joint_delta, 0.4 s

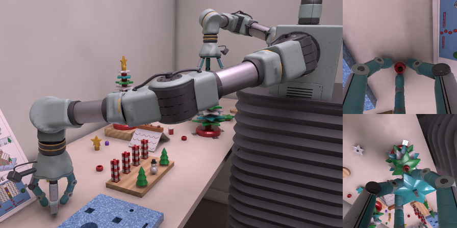R joints 106 37 -91 123 -103 103 114, 377 -114 230, -6 9 -99, -49 87 11, 29, tips 0 -2 143, 29 14 146, -30 15 146. L joints 70 58 -76 46 -120 88 -21, 536 607 18, 10 1 -99, 95 30 10, 32, tips 0 24 146, 21 -12 146, -21 -12 147. Torso joints 330. Base. Camera 5 1040 455, 41 -86 -30, -90 -43 1

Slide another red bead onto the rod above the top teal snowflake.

R412522480513453432515485t500501499i483497494m517498495 L500500500500500500500487t500493500i494503500m506504500 B500500500
